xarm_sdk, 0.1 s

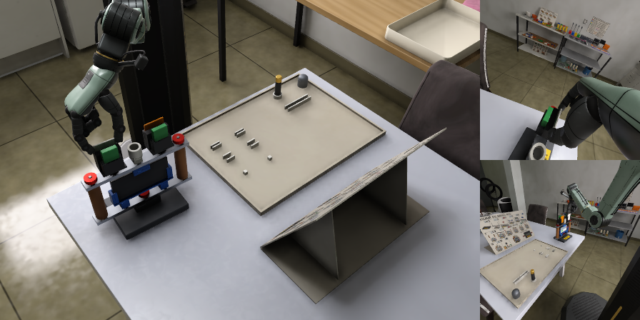R 643 -6 1020, 20 15 -97, 51 -86 -3, 29, tips 20 23 149, 20 87 150, 8 54 75, -13 51 68. Base. Camera 1455 265 1778, -70 3 -71, 4 100 1
arm.set_servo_cartesian([642.7, -5.8, 1020.0, -178.4, -14.4, 30.3])
arm.set_gripper_position(214)
arm.move_thumb(19.7, 22.8, 148.7)
arm.move_index(19.6, 87.5, 150.0)
arm.move_middle(8.1, 54.4, 75.5)
arm.move_ring(-13.4, 51.1, 67.8)
base.move(0.0, 0.0, 0.0)

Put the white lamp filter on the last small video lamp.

arm.set_servo_cartesian([642.5, -5.8, 1019.0, -178.3, -14.4, 30.2])
arm.set_gripper_position(223)
arm.move_thumb(19.7, 21.8, 148.7)
arm.move_index(19.6, 88.5, 150.0)
arm.move_middle(8.1, 54.4, 75.4)
arm.move_ring(-13.4, 50.3, 67.8)
base.move(0.2, 0.0, 0.0)
